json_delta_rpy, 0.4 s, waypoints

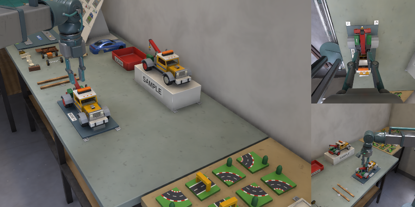R 526 -406 120, 1 -1 -100, 30 -96 1, 21. Base. Camera -474 -401 620, 82 -23 -53, -26 -96 1

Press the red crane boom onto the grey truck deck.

{"arm": {"position": {"x": 0.0, "y": 0.1, "z": 68.4}, "rotation": {"roll": 0.7, "pitch": 0.2, "yaw": 0.2}, "grip": 0.62}, "base": {"forward": 0.2, "left": 0.1, "turn_left": 0.0}}
